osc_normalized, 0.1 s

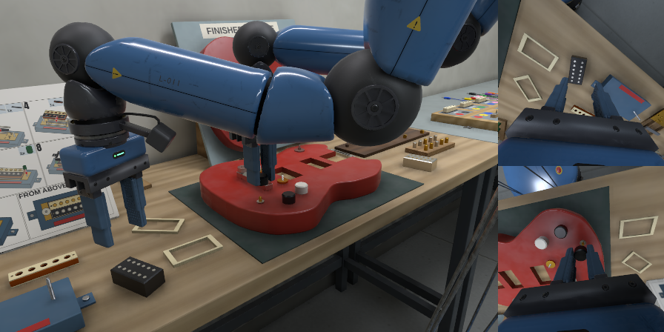R 423 190 100, 0 0 -100, 17 99 0, 24. L 446 451 103, 0 0 -100, -24 97 0, 48. Base. Camera 13 624 340, 67 -66 -35, -71 -70 -5

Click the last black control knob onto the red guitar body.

[-0.001, 0.008, -0.002, 0.000, 0.000, 0.000, 0.69, 0.000, 0.000, 0.000, 0.000, 0.000, 0.000, -0.02, 0.000, 0.000, 0.000]
